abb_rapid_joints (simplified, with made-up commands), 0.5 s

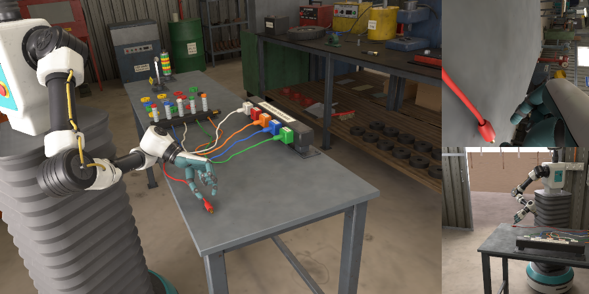R joints -43 31 120 -33 -85 45, 151 -486 910, -41 -59 -69, 82 -57 -1, 14, tips 15 26 125, 15 67 125, 7 43 74, -10 40 66, -21 39 59. Torso joints 452. Base. Camera -476 -1048 1474, 70 55 -44, 58 -81 -9
MoveAbsJ [-42.5,31.4,120.3,-32.9,-85.0,44.8], v10, fine, tool0;
g_MoveTo 13.9;
Set_thumb [15.2,26.4,124.6];
Set_index [15.4,67.4,125.1];
Set_middle [6.5,43.3,74.2];
Set_ring [-10.0,39.9,65.6];
Set_little [-21.1,38.7,59.4];
Set_torso [451.6];
Set_base [0.0,0.0,0.0];

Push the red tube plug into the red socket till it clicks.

MoveAbsJ [-40.3,25.9,113.9,-37.6,-79.3,44.9], v80, fine, tool0;
g_MoveTo 13.5;
Set_thumb [15.1,26.5,124.7];
Set_index [15.4,67.0,125.0];
Set_middle [6.5,43.4,74.4];
Set_ring [-10.0,40.0,65.3];
Set_little [-20.8,38.7,59.4];
